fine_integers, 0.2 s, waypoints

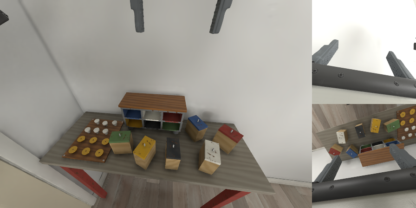R 341 16 526, 0 0 -100, 0 100 0, 110. L 409 352 608, 65 -62 44, -60 -78 -20, 110. Base. Camera 125 14 530, 78 12 -62, 16 -99 0
34056,1555,52610,4,31408,21,11000,40851,35154,60788,12860,-6863,22615,11000,0,0,0

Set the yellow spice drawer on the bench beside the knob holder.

34070,1537,52605,6,31413,19,11000,44570,33199,58073,13536,-3141,20135,11000,-2,0,1
